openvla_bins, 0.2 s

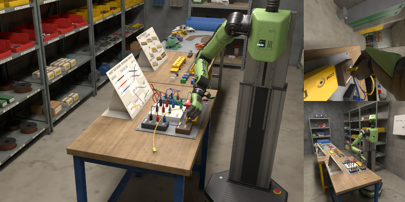R 185 96 1830, -62 77 16, 21 36 -91, 0, tips 14 39 123, 15 61 125, 7 45 63, -10 43 56. Base. Camera 1676, 1 -92 -40

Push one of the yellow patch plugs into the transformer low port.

128 125 128 129 126 127 1 128 128 128 128 128 128 128 128 128 128 128 128 128 128 128
